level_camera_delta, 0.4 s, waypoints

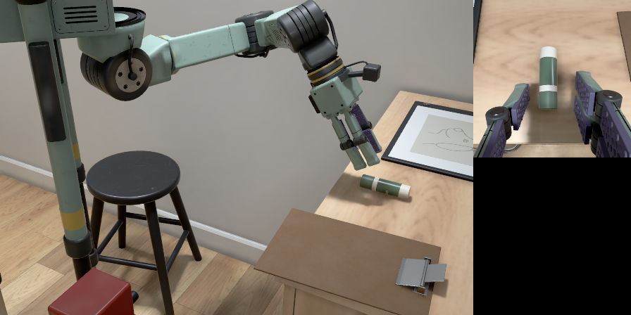R 237 441 809, 50 82 -27, -48 0 -88, 45. Camera 1300, 1 49 87, 100 -1 0

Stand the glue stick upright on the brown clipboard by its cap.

R502550504500499500500
